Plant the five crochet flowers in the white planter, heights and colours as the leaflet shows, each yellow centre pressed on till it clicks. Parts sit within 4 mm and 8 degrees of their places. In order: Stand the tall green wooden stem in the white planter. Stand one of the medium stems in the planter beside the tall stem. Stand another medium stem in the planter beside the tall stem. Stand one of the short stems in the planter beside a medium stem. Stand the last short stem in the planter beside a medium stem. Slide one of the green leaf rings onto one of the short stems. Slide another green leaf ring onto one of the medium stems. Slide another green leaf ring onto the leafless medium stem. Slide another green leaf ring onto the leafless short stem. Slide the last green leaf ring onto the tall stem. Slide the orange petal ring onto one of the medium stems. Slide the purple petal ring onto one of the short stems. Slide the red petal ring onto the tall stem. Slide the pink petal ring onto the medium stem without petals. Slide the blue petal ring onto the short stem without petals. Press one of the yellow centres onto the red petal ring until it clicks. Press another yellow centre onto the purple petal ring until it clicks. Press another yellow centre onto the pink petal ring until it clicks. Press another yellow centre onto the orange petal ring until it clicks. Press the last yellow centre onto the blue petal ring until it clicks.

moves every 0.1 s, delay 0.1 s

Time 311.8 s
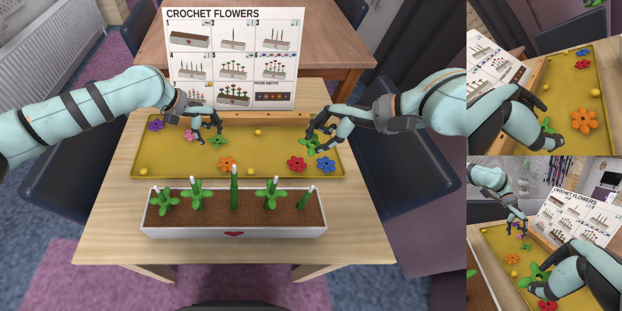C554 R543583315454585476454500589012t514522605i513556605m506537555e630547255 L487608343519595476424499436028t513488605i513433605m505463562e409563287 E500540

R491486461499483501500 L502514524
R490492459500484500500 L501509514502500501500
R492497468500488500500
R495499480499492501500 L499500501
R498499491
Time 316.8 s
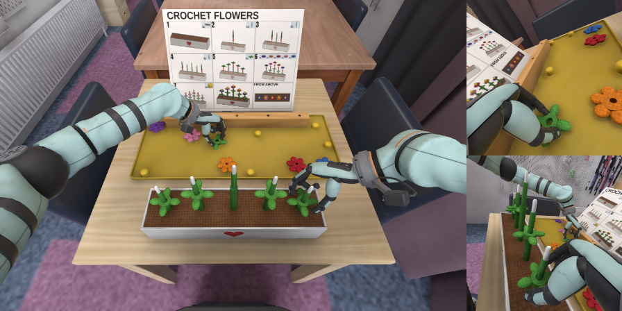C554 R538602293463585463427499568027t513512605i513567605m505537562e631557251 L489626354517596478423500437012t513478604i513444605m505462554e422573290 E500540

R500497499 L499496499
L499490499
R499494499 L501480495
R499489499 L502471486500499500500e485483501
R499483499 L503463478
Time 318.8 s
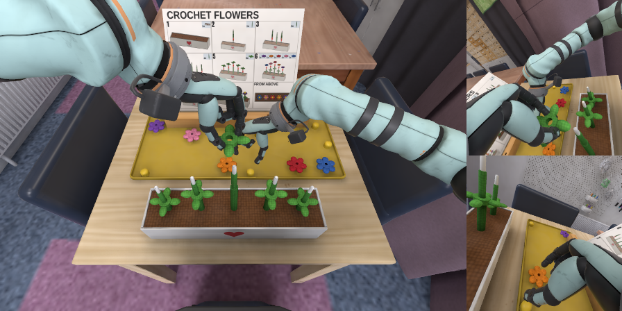C554 R508605324485595471410500544028t513512605i513567605m505537562e598568285 L501560298519596481430500429012t513478604i513444605m505462554e402527283 E500540

R472512516505495498500 L503498485
R481507510504497499500
R490503505503499499500 L501499498i500505499
Lt501496499i500503499m500500501
R499499499 Lm500501502
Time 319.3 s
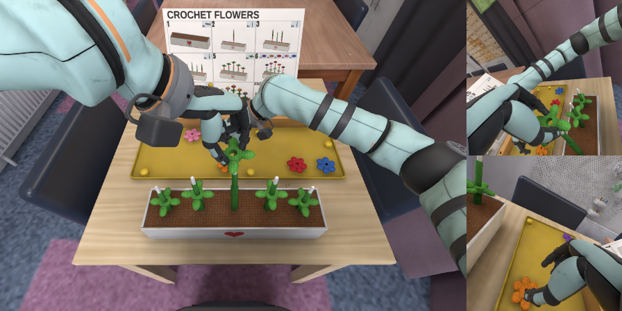C554 R497611331491597476407501537028t513512605i513567605m505537562e583571291 L502560293520596480430500429012t513478605i513444605m505462554e403524283 E500540

hold
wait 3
L501499499
hold
hold
hold
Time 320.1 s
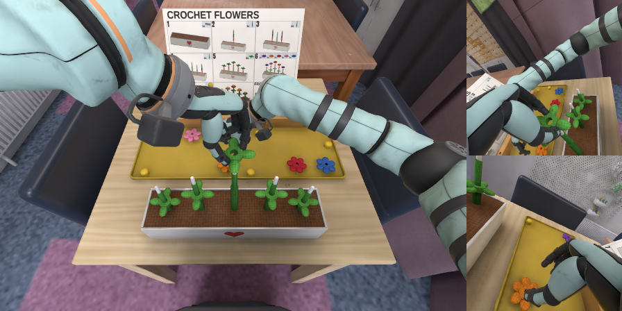C554 R497611331491597476407500538028t513512605i513567605m505537562e582571291 L502560293520596480430500429012t513478604i513443605m505463556e403525283 E500540

Rt500499500i500501500
Rt500494501i500507501
Rt500487500i500514500
Rt500482499i500518499
Rt500483498i501515498
hold
Ri500503499
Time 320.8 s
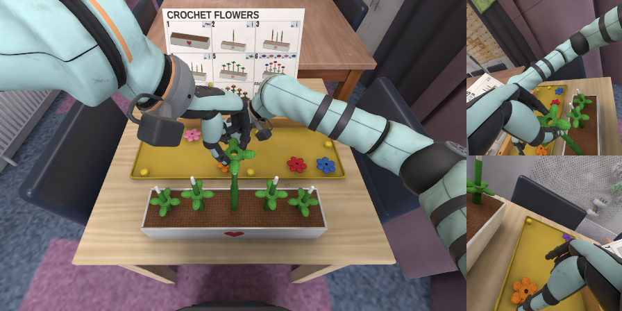C554 R497611331491597476407500538057t513493604i513588604m505537562e582571291 L502560293520596480430500429012t513478604i513443605m505463556e403525283 E500540

hold
hold
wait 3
R501503499t500508501i500496501 L501503498501501499500
R501509499t500512497i500491498 L501507497502502498500t499497499m500500501
R500513499t500515491i500488493 L501511498
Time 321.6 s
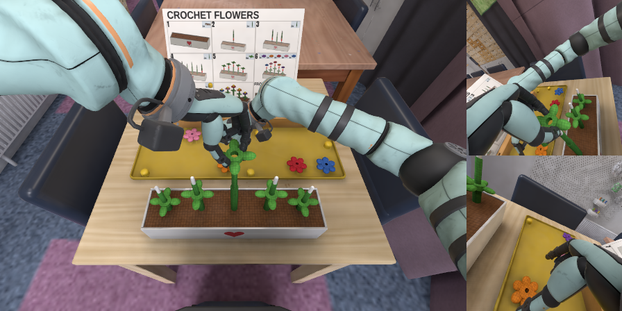C554 R497612331490597476407500538055t513494604i513585605m505537562e582571291 L502562293520596481429501430012t513478604i513443605m505463556e403525283 E500540

R500515499t500511488i500489489 L500513499
R501516499t500505496i500495496 L500511499
R500517499t499504499i500496499m500500498 L501508499
R500517499t500501498i500498496m501500500 L501510498
R501515499500500500500t500502498i500499498 L500513498
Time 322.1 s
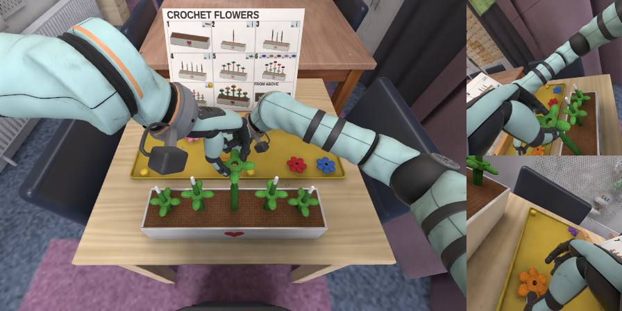C554 R497622331491597476407500537034t513508596i513571598m505537561e581576289 L503568293521596481428502430012t512478604i513443605m505463557e402530284 E500540

R500514498t500503499i500498500m500500498 L500513499
R500512498t500498500i500502500m500500501 L500514499
R500508499t500500501i501498499m500499500 L500520499
R501505499t500501500i501497498m500500498 L500525499
R501502499i500497499m500500497 L500521499
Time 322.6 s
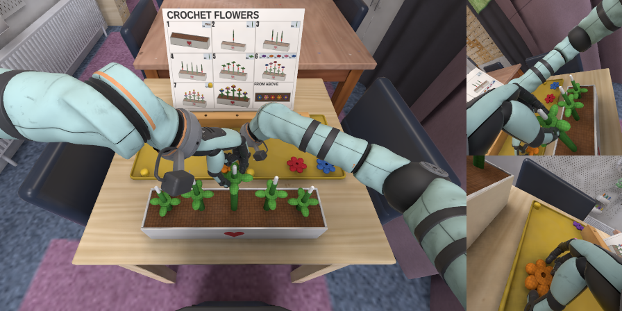C554 R497629331490597476407500537032t513508594i513570595m505536562e579581288 L502578293521596481428502430012t512478604i513443605m505463557e402536285 E500540

L500515499
Rt500503499i500498498m500500497 L500507499
Rt499503499
R500501499m500500497
Rt498497500i499505500m500500505
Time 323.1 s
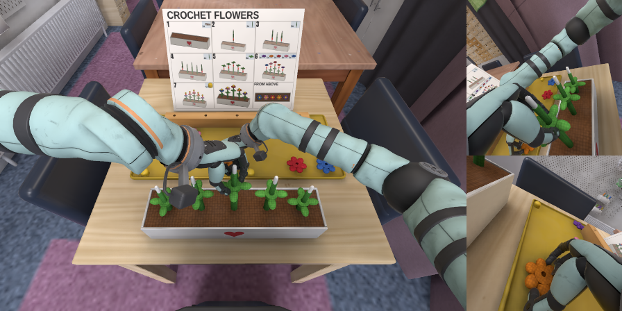C554 R497629331491597476407501537028t514510592i513566593m505537557e579581288 L502584293521596481428502430012t512478604i513443605m505463557e402542286 E500540

Rt498497500
Ri500500499 Lt501497500
Rt500504499i501491499 Lt500498500i500502500
Rt500511499i501489499 L501498499t500500499i500499500
Ri500495500 L501497499t500501500
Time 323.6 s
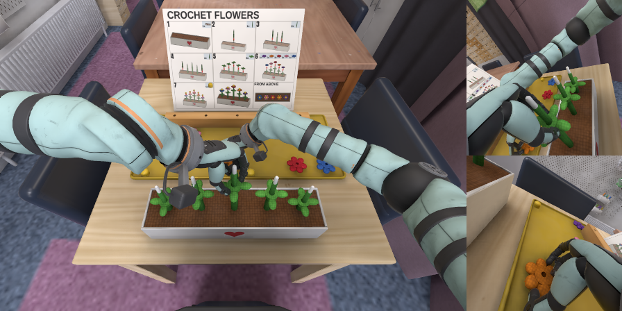C554 R497629331491597476407501538028t514510591i513564592m505537562e579581288 L502584293521596481428502430013t513478604i513443605m505463557e402542286 E500540

Rt499501500i500499499 Lt500502500i500498500
Ri500496498m500500498 L500494499t500503500i500498500
Ri501495498m500500497 L500488499t500504500i500496500
Rt500503499i501493499 L500482499t500508500i500492500m500500502
Ri501494499m500500497 L501477499m500500504
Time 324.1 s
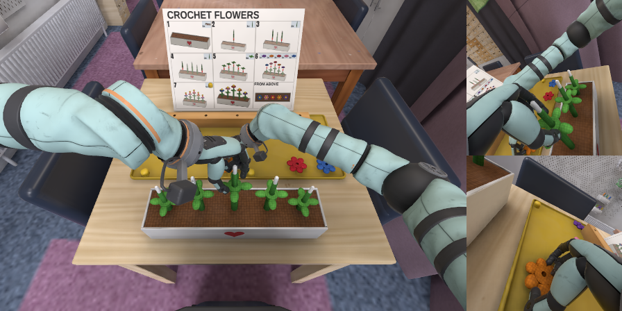C554 R497629331491597476407500537026t514511591i513563591m505537560e579581288 L503580293521596481428502430018t512482604i513439605m505463557e402540285 E500540

L498477503500499500500m500500504
L493481508500499501500m500500503
Rm500500497 L485493517501498502500m500500502
L477507528502496503500
R500496499 L472516534502495503500
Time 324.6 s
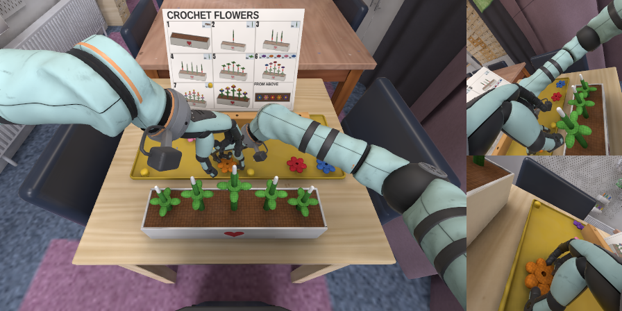C554 R497629331490597476407500537026t514512591i514563591m505537556e579581288 L498573299519597483430501428027t512488604i513433605m505464562e399533283 E500540

R500492499 L470519535502494503500
R500487498i501495499 L470518535502494504500
R502483498t499501499i500496499 L470518535503494504500
R506478495501496500500m500500501 L471518535503494504500
R510472490502491500500 L471518535503495504500
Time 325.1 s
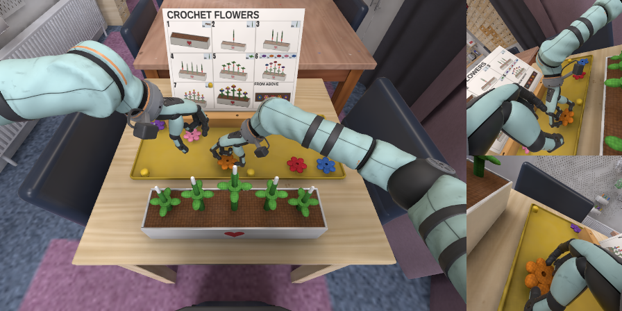C554 R498624331491597476407500537025t513512591i513563592m505537555e581579288 L481584319515598488438500421027t512488604i513433605m505464562e392539277 E500540

R515465486504487500500t500502499m500500502 L471518535503495504500
R520460483504484500500 L471518535503494504500
R522457482504482500500 L471518535503494504500
R522456481504482500500t500502499 L471518535503494504500
R521457481504482500500t500503499i501495499m500500499 L471518535503494503500e505509505
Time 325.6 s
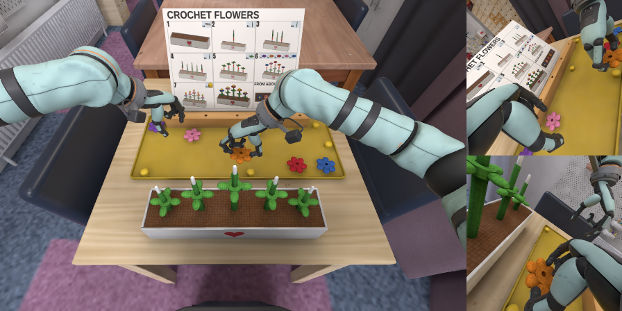C554 R508604323496598483401498510025t514512591i513563592m505537557e591570289 L464595339509599493447499415027t512488604i513433605m505464562e390544276 E500540

R521457481504481500500m500500498 L471517535503495503500
R519461481504481499500 L471517535503495504500
R516467481504482499500 L472518535503494504500
R513469476504483500500m500500499 L473517534503494504500
R511470469504483501500 L475515531503495503500
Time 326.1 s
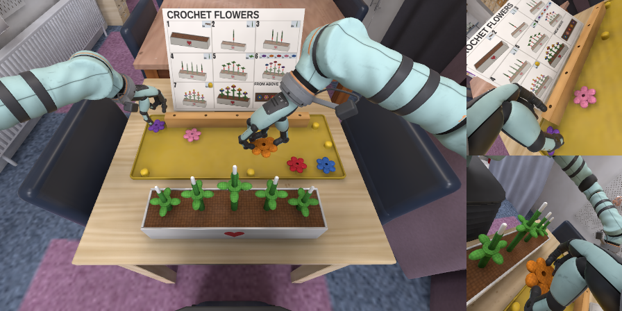C554 R518584313501600492403499476024t514513591i514563592m505537555e599558288 L447606359504600497456499410027t512488604i513433605m505464562e393550278 E500540

R508473462504483501500 L481511524502496503500
R504478459503484501500 L489506515
R501485465502487501500 L495502507502499501500
R500491476501491501500 L499500502
R500495487
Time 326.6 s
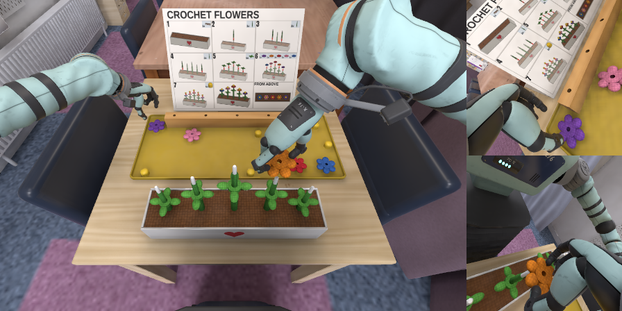C554 R520573295500600500413500451024t514513591i514563592m505537555e604551285 L439611369500600500460500408027t512488604i513433605m505464562e398555282 E500540

R500498495t499501499
R500499498499499500500t500500499i500496499m500500501 L501498499
hold
Rm500500502
Rt500501500
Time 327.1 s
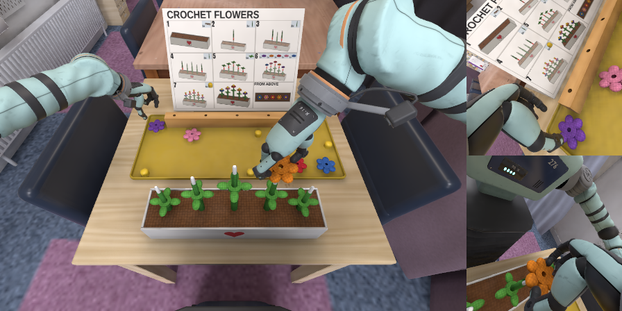C554 R520572293500600499414500449025t514512591i513562592m505537555e604551285 L439611369500600500460500408027t512488604i513433605m505464562e398555282 E500540

hold
hold
L500497498
hold
L501498499
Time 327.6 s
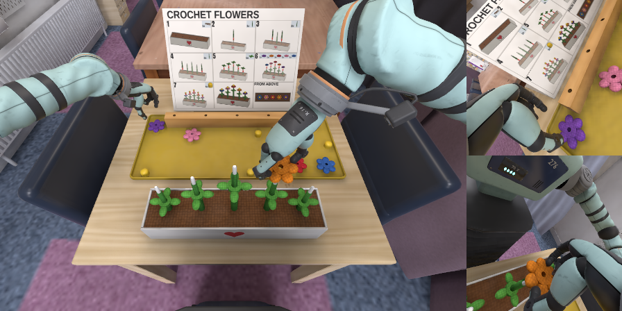C554 R520572293500600499414500449025t514512591i514562592m505537557e604551285 L439611369500600500460500408027t512488604i513433605m505464562e398555282 E500540

hold
Lt500501500i500499500
Lt500503501i500496501
Lt500510501i500489501
Lt500517500i500483499
Lt500518499i500483498
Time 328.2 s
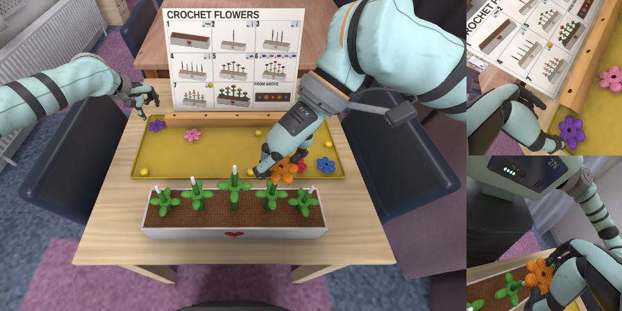C554 R520572293500600499414500449025t514512591i514562592m505537557e604551285 L439611369500600500460500408037t512494605i513425606m505464562e398555282 E500540

Lt500513498
hold
hold
hold
R501500499499500500500 L500503498t500493501i500503501
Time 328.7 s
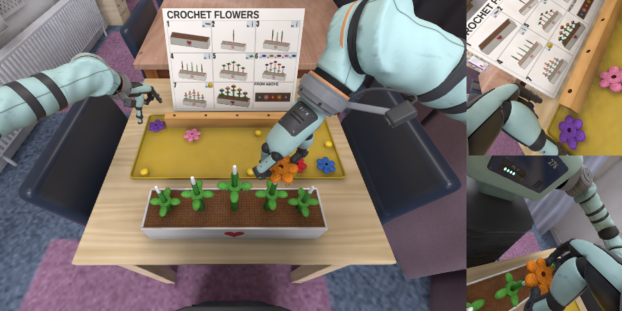C554 R520572293500600499414500449025t514512591i514562592m505537557e604551285 L439611369500600500460500408060t512510603i513411604m505464562e398555282 E500540

R500501499497499499500 L500509498t500490498i500508501
R500503499495498498500 L500513499t500487493i500511497
R500505500494498498500 L500515499500499501500t500488488i500513489
R500508500496499498500 L500516498t501492494i500508495
R500511499 L500516498500500500500t500496500i500504499m500500498
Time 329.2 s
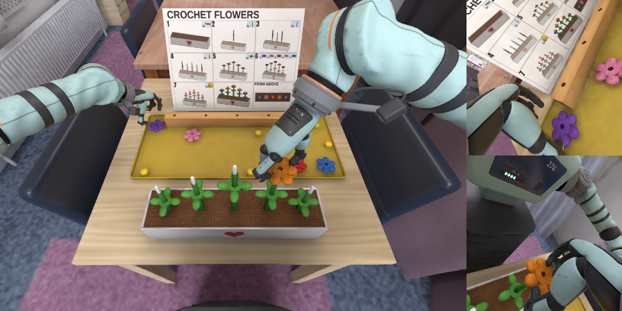C554 R520575293503600491415498447025t514512591i514562592m505537557e603551286 L439618369500600500461500408036t512494596i513427599m505464562e399558282 E500540

R501510498 L501516498t500499497i500501496m500500501
R501507498 L501515498t500500498i500500499m500500501
R500507499 L500513499t500497498i500502499m500500499
R500508499 L500512499t500501499i500500498m500499500
R500508499 L500509499t500500501i500502499m500500499
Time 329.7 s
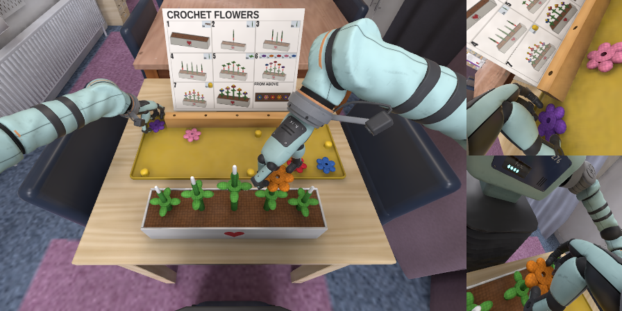C554 R520580293504600491415498447025t514512591i514562592m505537557e602555286 L439627369500600500461500408032t513491594i513429597m505463562e401563282 E500540

R500507499 L500504499t500502499i500498498m500500501
R501504499 L500503498t500501500i500499500
Lt500497500i500502500m500500499
Lt500496499i500504499m500500497
hold
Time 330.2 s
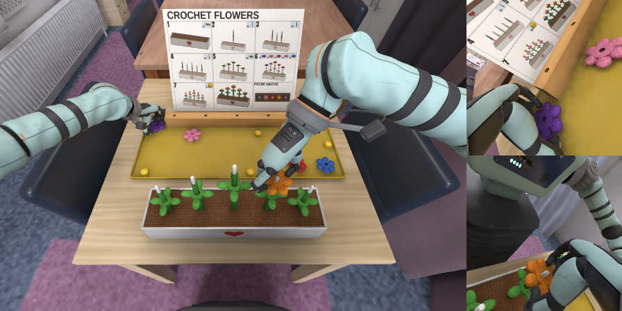C554 R520583293504600491415498447025t514512591i514562592m505537557e602557286 L439629370500600500461500408032t513491593i512430594m505463561e402565283 E500540

Rt498501500i500498499 Lm500500497
Rt500501500i500499500 Lt500498499m500500497
R500497499t500499500i500501500 Li500502499
Ri500501500 Lm500500497
R500496499t500497500i500502500
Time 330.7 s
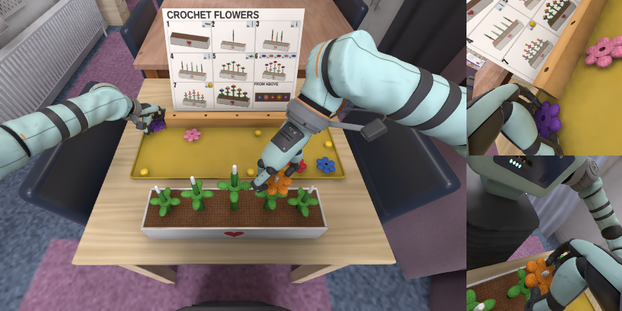C554 R520583293504600491415498447026t514512591i513563592m505537557e602557285 L439629370500600500461500408027t513488592i513432592m505463557e402565283 E500540

R500491499t500497500i500503500 Lt501496498i501505498m500500498
R500486500t500495503i499507501m500500501 L500499498
R501480503t499497501m500500503 L500495498m500499499
R503478508500501500500t499499500m500500504 L500490498i500504500
R507489522501503501500m500500504 L500487498t500496500
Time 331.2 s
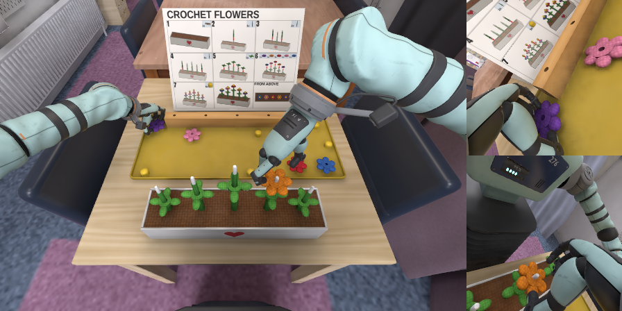C554 R521576294504600491415498447034t513507593i513570593m505537558e602553286 L439628369500600500461500408026t514487590i513434591m505463554e402565282 E500540

R511502538501505501500 L501485499
R515512544502506500500m500500502 L501485499e500491503
R517518543503506500500 L501485499
R519526536503507500500 L501485499
R521533529503507500500 L502484497
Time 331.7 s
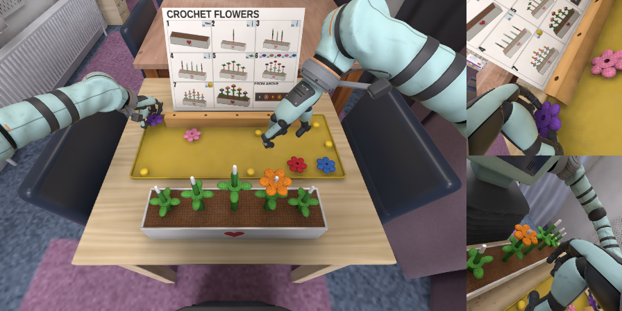C554 R528581315502600493410498456034t513507592i512571593m505537562e602553286 L439621369500600500461500408025t513486591i513435592m505462554e400560282 E500540

R523538522503507500500 L508481493500499500500t500498499i500502499m500501501
R523541516503506500500 L515479488500498500500m500501502
R523543514503506500500 L525476481500497500500
R522543514503506500500 L533473475499497500500t500498500m500500502
R521540513503506500500 L536472473499496500500i500503500
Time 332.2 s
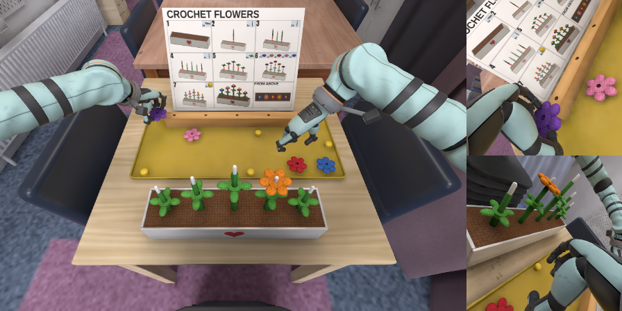C554 R540603326500600496406499467034t513507592i512571593m505537562e605565282 L447610363500600500464500407024t513486590i513434591m505463556e397554281 E500540

R519535511502505500500 L536473474499496500500t500497500
R513525507502504500500 L537472474500496500500i500504499m500500499
R508515504 L537472473500496500500t500496499
R504506501 L536472473499496500500m500500498
L536473473499496500500
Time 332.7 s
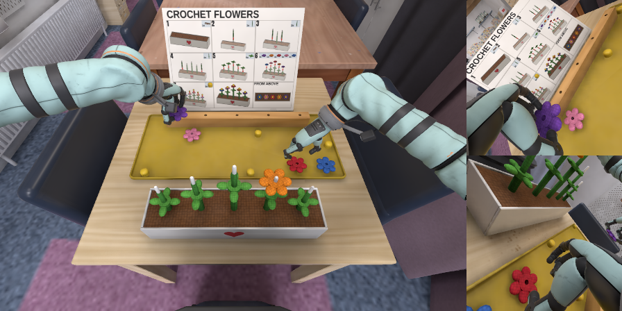C554 R547618332499600499404499473034t513507592i512571593m505537562e605573278 L467596349499600500472500404024t513486591i513435591m505463556e399545283 E500540

R500499499 L536473473499496500500
L536472473499497500500
L536472474500497500500
L536473473500496500500e528476511
L535473473499496500500
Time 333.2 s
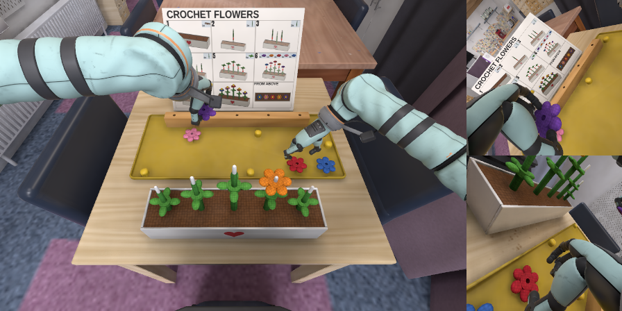C554 R547618332500600499404500473034t513507592i512571593m505537562e605574278 L487581335500600500479500402024t513485590i513435591m505463555e409535289 E500540

L536472473499496500500
L536474473500495500500
L537478472500495500500
L538483470500495500500
L538489468500494500500
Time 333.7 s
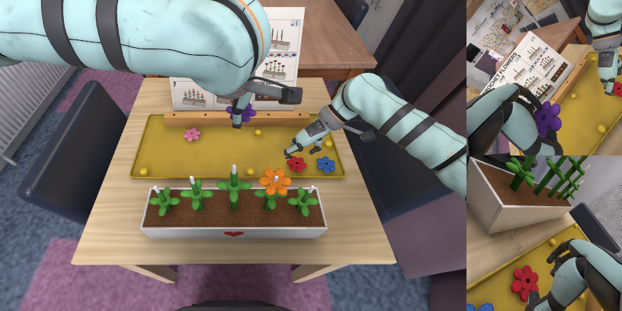C554 R547618332500600499404500473034t513507592i512571593m505537562e605574278 L508568320499600500488499401024t513485590i513435591m505463555e428519292 E500540

L538497467499495500500
L537505466499497500500
L535512467500497499500
L532518468500496499500
L528521471500496499500
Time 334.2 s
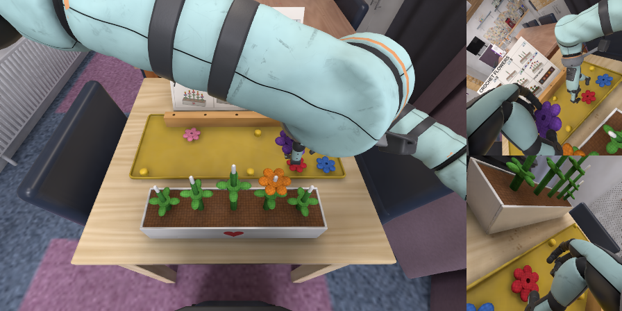C554 R547618332500600499404499473034t513507592i512571593m505537562e605574278 L528571302499600499496499400024t513485590i513435591m505463555e453510290 E500540

L523522476500497500500
L515516483
L508510489500499499500e513510500
L503503494
L500500497
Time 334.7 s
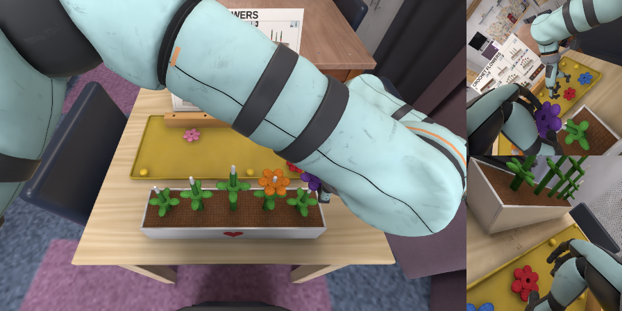C554 R547619332500600499404499473034t513507592i512571593m505537562e604574278 L538582293499600499501499400024t513485590i513435591m505463555e469513287 E500540

hold
hold
hold
hold
L498498499
hold
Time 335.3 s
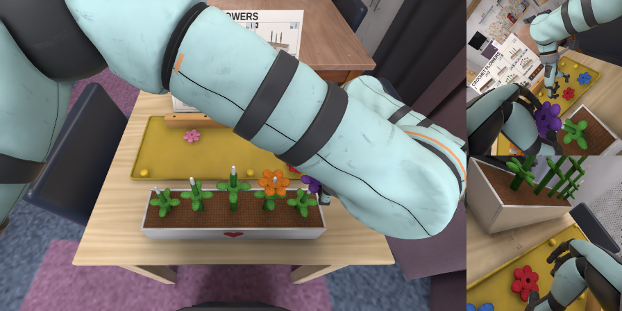C554 R547619332500600499404499473034t513507592i512571593m505537562e604574278 L538582293500600499501499400024t513485590i513435591m505463555e470514287 E500540

hold
hold
R499503499 L498500499501500498500
R499509499 L498502499502501496500
R498514498501501500500 L498506499502501495500
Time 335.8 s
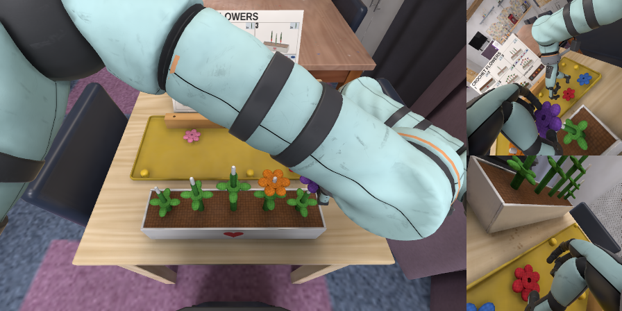C554 R547621332500600499404500474034t513507592i512571593m505537562e604575278 L538583293502600500501500400024t513485590i513435591m505463555e469514288 E500540

R498517498 L498510499502501495500
R499516499 L498511498
R500511499500500499500 L499510498
R499507499 L499510498
R499504499 L499509499
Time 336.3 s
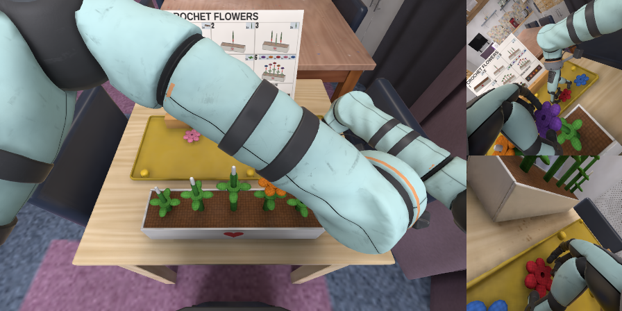C554 R547629332500600500403500474034t513507592i512571593m505537562e603579277 L538588293507600502499502400024t513485590i513435591m505463555e468518290 E500540

R499501499 L499509499
L499508499
Rt500501500 L499504499
hold
L499499500
